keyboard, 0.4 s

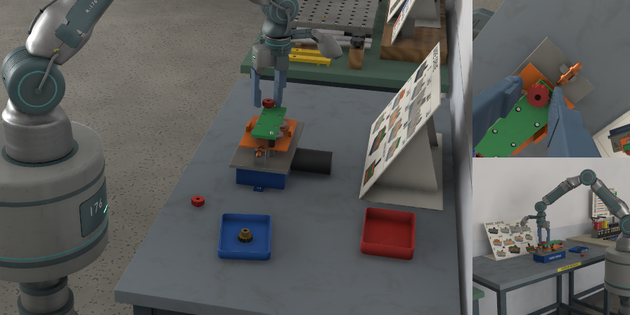R 113 797 1840, 0 100 0, 96 0 28, 40. Base. Camera 941, 1 46 89, 100 -2 0

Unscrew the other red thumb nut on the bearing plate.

> a5 s12 e51
